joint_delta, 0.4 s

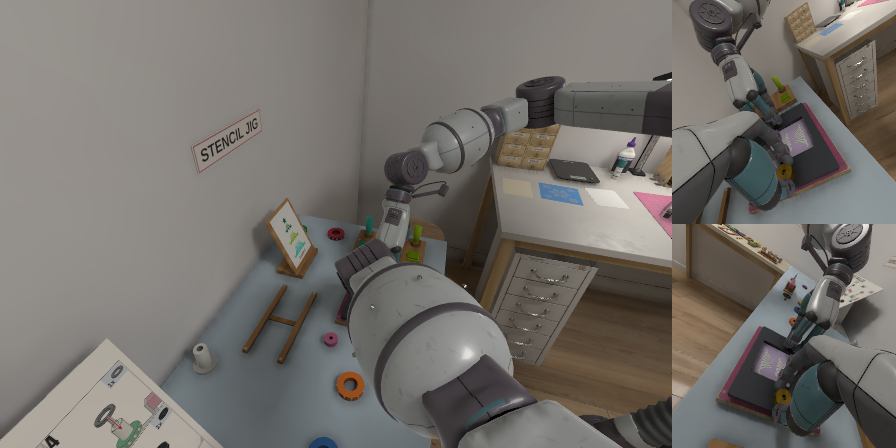R joints 90 62 -86 101 103 -49 -45, 653 -254 47, -2 -1 -100, 29 96 -1, 19, tips 22 37 153, 34 76 154, 9 76 154. L joints 103 25 -102 89 106 -43 -40, 676 -102 46, 0 0 -100, 5 100 0, 18, tips 21 -39 153, 34 -78 154, 9 -76 153. Torso joints 486. Base. Camera 694 402 625, 13 -81 -57, -99 -16 1

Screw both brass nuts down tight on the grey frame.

R493538488593215584966485t504533487i497483494m499482492 L470443557389619293158485t504467487i497518493m499515493 T499 B500500500
